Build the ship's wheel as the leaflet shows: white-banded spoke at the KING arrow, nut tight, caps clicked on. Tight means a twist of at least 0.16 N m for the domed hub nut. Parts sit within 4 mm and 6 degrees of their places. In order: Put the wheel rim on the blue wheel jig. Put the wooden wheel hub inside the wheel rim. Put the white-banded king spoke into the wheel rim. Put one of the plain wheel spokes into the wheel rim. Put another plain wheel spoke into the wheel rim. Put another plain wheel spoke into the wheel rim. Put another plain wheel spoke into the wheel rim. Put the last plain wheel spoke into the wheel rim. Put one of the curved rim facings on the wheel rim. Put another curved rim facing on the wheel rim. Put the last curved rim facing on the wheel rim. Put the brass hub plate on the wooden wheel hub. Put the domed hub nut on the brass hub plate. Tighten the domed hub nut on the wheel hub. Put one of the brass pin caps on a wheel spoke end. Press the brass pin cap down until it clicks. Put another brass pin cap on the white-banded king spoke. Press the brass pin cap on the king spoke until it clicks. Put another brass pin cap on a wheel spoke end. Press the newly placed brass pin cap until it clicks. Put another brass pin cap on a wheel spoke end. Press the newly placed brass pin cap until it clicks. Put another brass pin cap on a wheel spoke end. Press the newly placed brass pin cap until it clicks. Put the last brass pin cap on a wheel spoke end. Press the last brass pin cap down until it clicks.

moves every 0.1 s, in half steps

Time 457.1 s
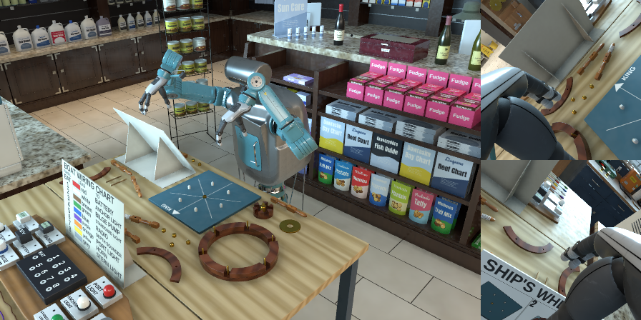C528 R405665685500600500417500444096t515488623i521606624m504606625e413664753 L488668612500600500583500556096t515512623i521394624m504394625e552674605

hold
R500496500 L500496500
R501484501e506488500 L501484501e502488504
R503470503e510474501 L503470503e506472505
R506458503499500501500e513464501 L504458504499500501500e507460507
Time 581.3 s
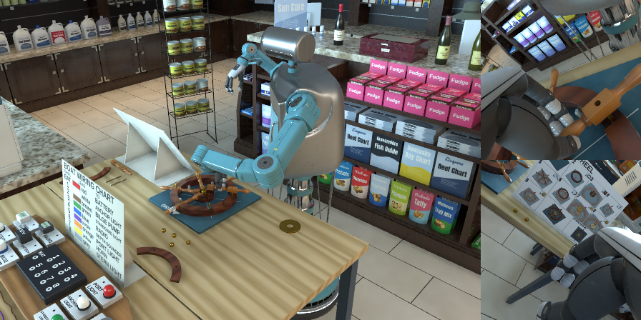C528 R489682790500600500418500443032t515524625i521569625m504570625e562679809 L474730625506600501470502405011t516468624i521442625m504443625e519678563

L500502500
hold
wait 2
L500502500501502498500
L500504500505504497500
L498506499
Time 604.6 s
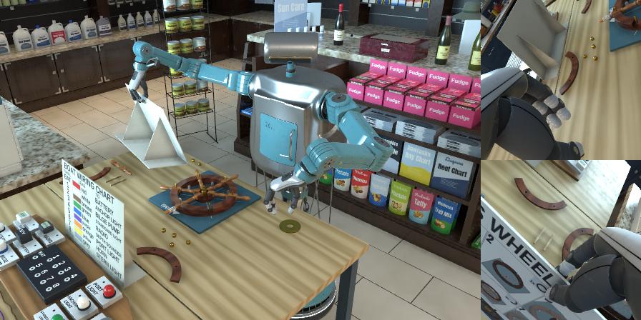C528 R388663710528594520425535444000t516543624i521554625m501554625e443642753 L526683514500600500599500483030t515476624i521431625m504430625e601656550

R511500520502532500500
R511500520500532500500t505538478
R512498522500532500500
R512498522500532500500
R511498520500532500500
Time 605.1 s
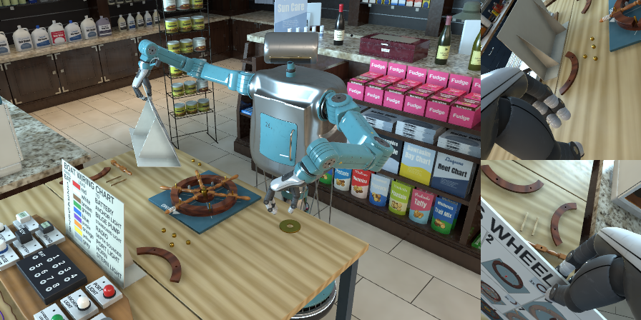C528 R391664716533594512412535468000t515543624i521554625m501554625e446644758 L526682514500600500599500483030t515476624i521431625m504430625e601656550

R511498520500532500500
R512498522502530498500
R512498522502530498500t504538478i498475487m504487493
R509498521500532500500
R511498520500532500500
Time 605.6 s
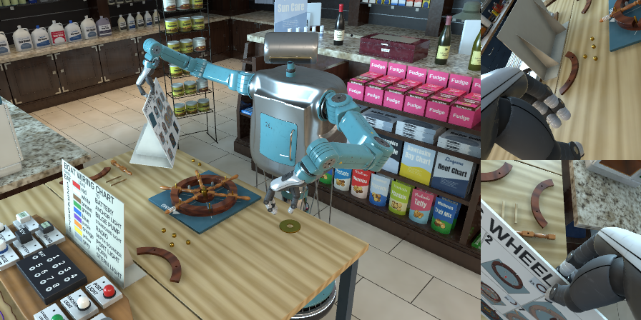C528 R394663721535594502407535495000t515543624i521554625m504554625e450645761 L526683514500600500599500483030t515476624i521431625m504430625e601656550

R511498520500532500500
R512498522500532500500e510508513
R512498522500532500500e510510511
R514498522500530498500e508508511
R514498522500530498500e510506511
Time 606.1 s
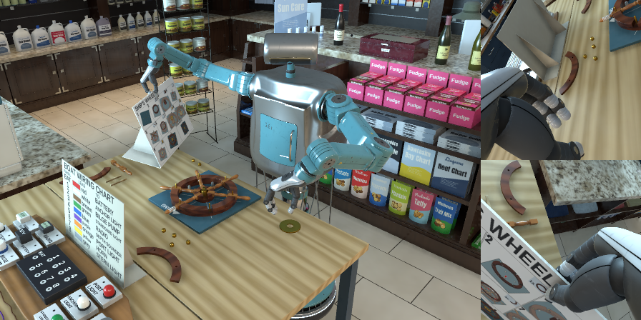C528 R397663727534594491409535522000t516543624i521554625m504554625e452647764 L526683514500600500599500483030t515476624i521431625m504430625e601657550

R512498522502532500500e514504510
R511500520502532500500e516496510
R513500520500532498500t503537478e518490513
R513502520500532498500e521488515
R514504522500532500500e523488517
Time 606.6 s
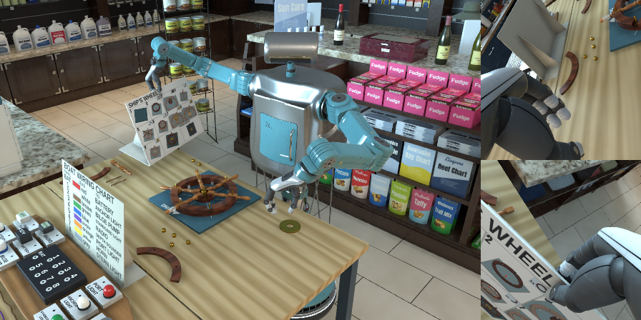C528 R401664732531593482420536548000t515543624i521554625m504554625e456645768 L526682514500600500599500483030t515476624i521431625m504430625e601656550

R512510522500530500500e523488517
R511516520500530500500e525490518
R511526517500524500500e525492518
R508534511500516500500e525486516
R503540506500508498500e522482513
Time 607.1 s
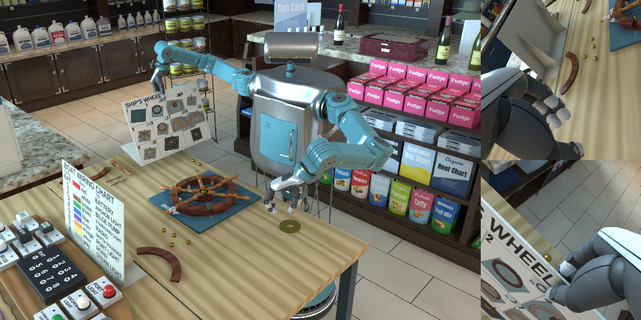C528 R403670736525594475433535565000t515543624i521554625m504554625e463642773 L526682514500600500599500483030t515476624i521431625m504430625e601656550

R500538502e518486509
R500538500e515488508
R500538502e513494508
R499536504e511498506
R493532507e505504503
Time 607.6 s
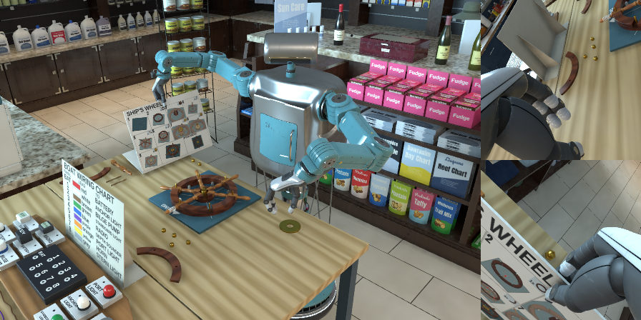C528 R403680737525593475434536566000t515543624i521554625m504554625e467639774 L526682514500600500599500483030t515476624i521431625m504430625e601657550

R488526512e502504502
R484522515500500500500
R482524517
R480524517t502537479i499475486
R482518517
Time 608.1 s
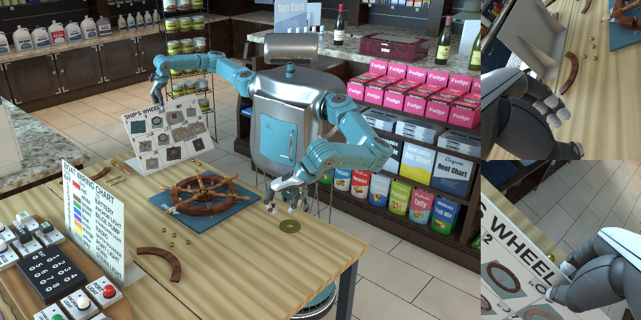C528 R399686741526593474434536566000t515543624i520555625m504554625e466640774 L526683514500600500599500483030t515476624i521431625m504430625e601657550

R484510515
R491508509
hold
hold
R498502500500500500500
R498502500
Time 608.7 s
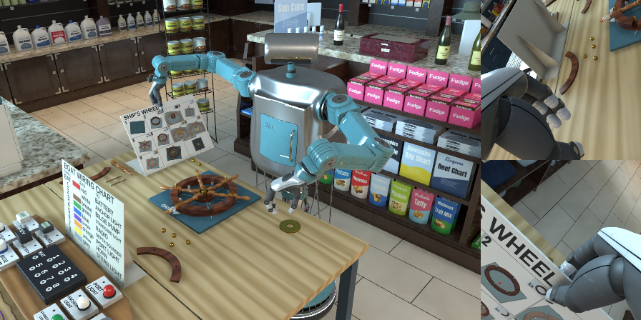C528 R397687743525593474434536566000t514543624i520554625m504554625e466640774 L527683514500600500599500483030t515476624i521431625m504430625e601657550

hold
hold
R498500500
hold
hold
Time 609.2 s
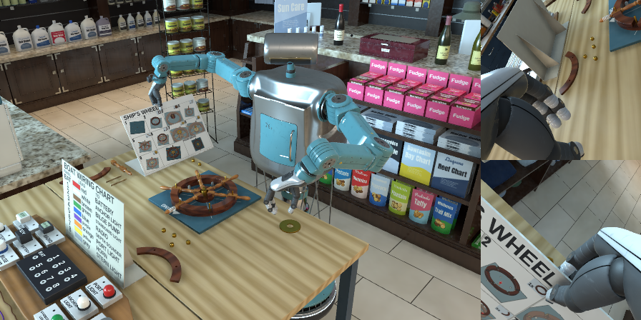C528 R397687743525593474434536566000t514543624i521554625m504554625e465640774 L526682514500600500599500483030t515476624i521431625m504430625e601657550

hold
Rt503535480i499476487
Rt501518493i500488495m500494497
Rt500499500i499500500m500500501
Ri499501500m500501500
Rt500499500i499501500m500501500
Rt500499499i500502499m500502499
Rt500497499i500503499m500503499
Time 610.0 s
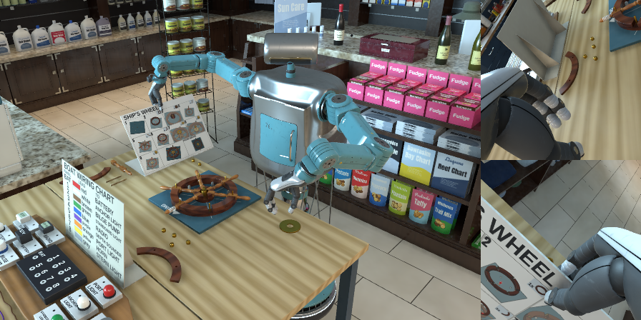C528 R397687743525593474434536566003t515540624i520557625m504557626e465640774 L526683514500600500599500483030t515476624i521431625m504430625e601657550

Rt500489499i501510499m500508499
Rt500484500i501514501m500513500
Ri501512501
Ri500505501
hold
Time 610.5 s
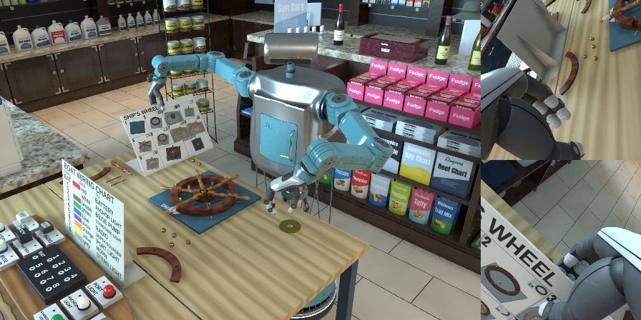C528 R397687743525593474434536566032t514524624i521571625m504570625e465640774 L526683514500600500599500483030t515476624i521431625m504430625e601657550

Rt501499500i500499500
R497494505
R492486511
R484474517
R481460521502500500500
R479454522
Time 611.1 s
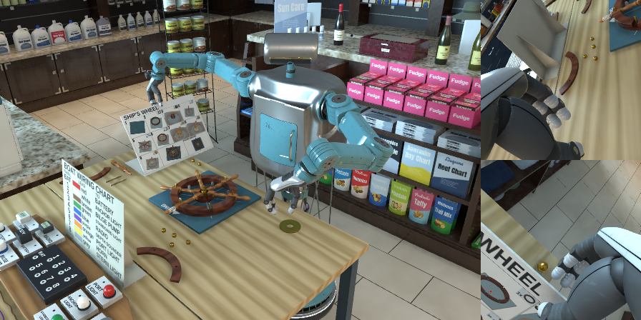C528 R394681746525593475434536566032t515523624i521570625m504570625e464640773 L526683514500600500599500483030t515476624i521431625m504430625e601657550

R479454520
R480462517500502502500
R486472512
R493484507
hold
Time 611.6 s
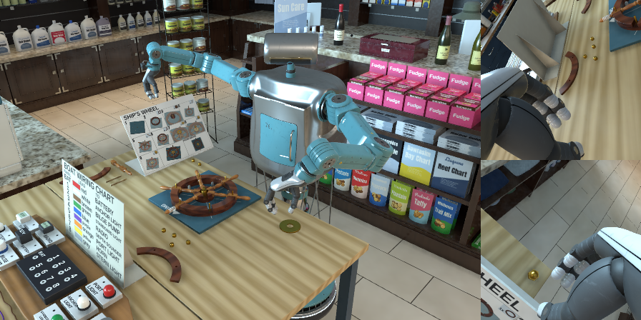C528 R390673750524594475434535566032t515523624i521570625m504570625e460641770 L526683514500600500599500483030t515476624i521431625m504430625e601657550

hold
hold
B499497502
B496490508
B493480515
B490469523
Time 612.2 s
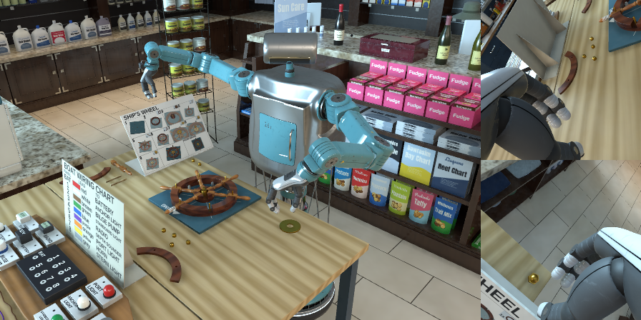C528 R386672750525594476432535565032t515523624i521570625m504570625e456641772 L529683517500600500599500486030t515476624i521431625m504430625e602657555

B487460530
B484453536
B483447540
B482442543
B481439546
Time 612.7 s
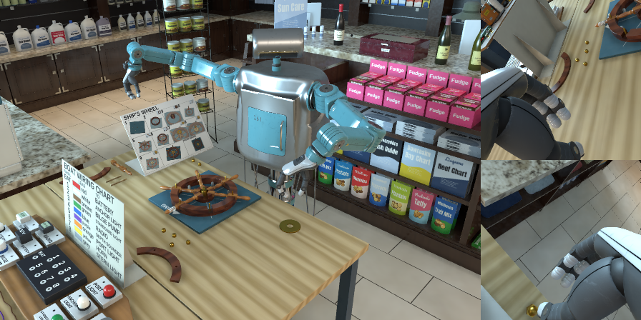C528 R364672750528594479424535555032t515523624i521570625m504570625e430641782 L538683540500600500600500500030t515476624i521431625m504430625e605657587

B480438547
B480438547
B481440546
B483444543
B484450538
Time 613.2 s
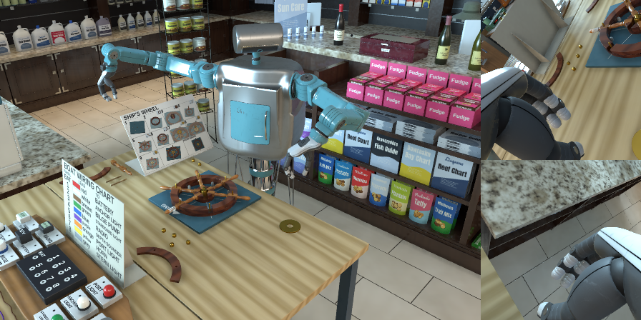C528 R336673746531594484415535540032t515523624i521570625m504570625e395641788 L544682570500600500598500517030t515476624i521431625m504430625e603657628

B486457533
B488464527
B491473521
B494483513
B498493506
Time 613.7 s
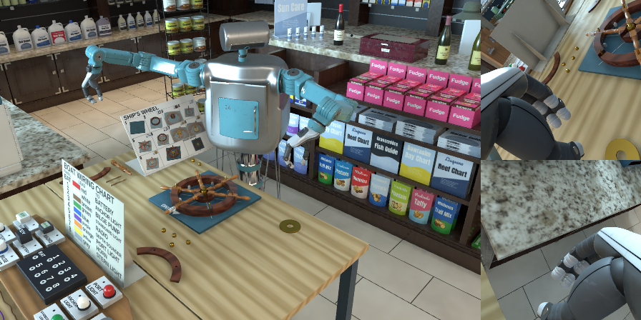C528 R321673742533594488412535532032t515523624i521570625m504570625e377641789 L545682586500600500596500527030t515476624i521431625m504430625e598657650

hold
B500500500
B499498501
B498496503
B498495504
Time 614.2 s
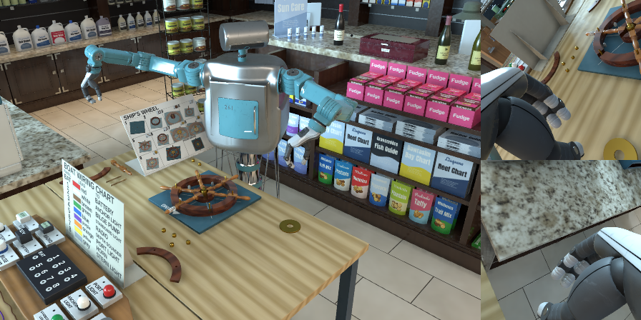C528 R321673741533594488412535532032t515523624i521570625m504570625e376641789 L546682586500600500596500527030t515476624i521431625m504430625e598657651

B498495504
B498494504
B498493505
B497492506
B497492506
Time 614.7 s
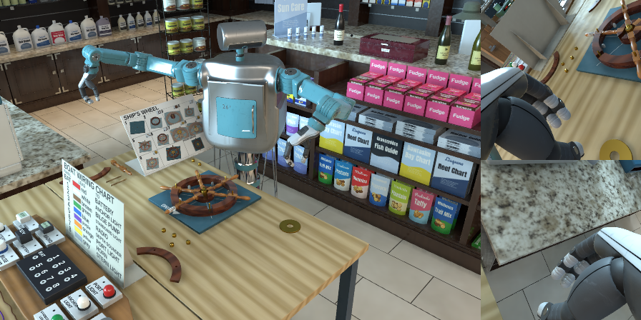C528 R318673740533594488411535530032t515523624i521570625m504570625e372641789 L546682589500600500596500529030t515476624i521431625m504430625e597657655

B497492506
B497491507
B497491507
B496491507
B496490507
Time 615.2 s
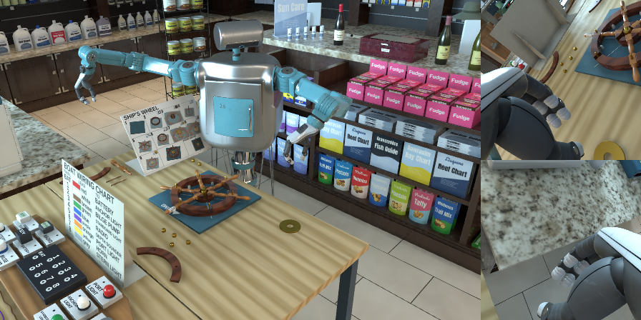C528 R314673738533594489411535528032t515523624i521570625m504570625e367641789 L546683594500600500595500531030t515476624i521431625m504430625e595657661

B497490508
B497490508
B496490508
B496490507
B497491507
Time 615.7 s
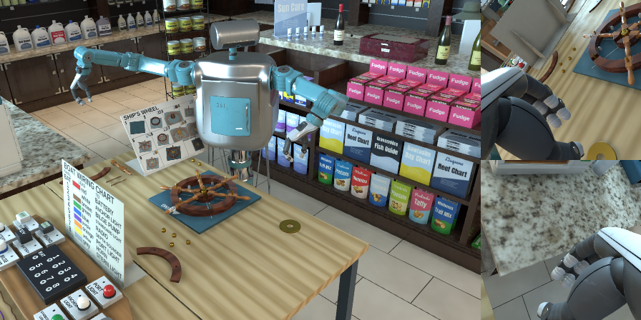C528 R310672737534594490410535525032t515523624i521570625m504570625e361641789 L546683599500600500594500534030t515476624i521431625m504430625e593657667

B497491507
B497492506
B497492506
B498493506
B498493505
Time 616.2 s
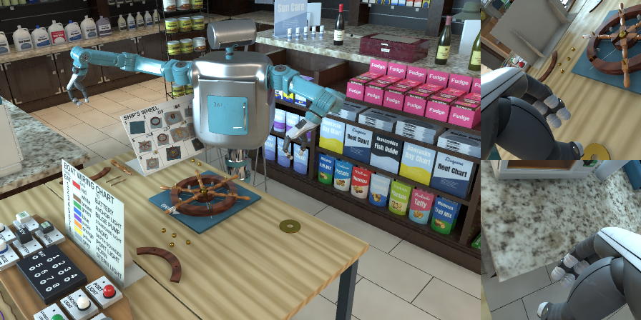C528 R307673735534594491409535523032t515523624i521570625m504570625e356641788 L546682603500600500593500537030t515476624i521431625m504430625e591657672

B498494504
B498495504
B498496504
B499497503
B499498502
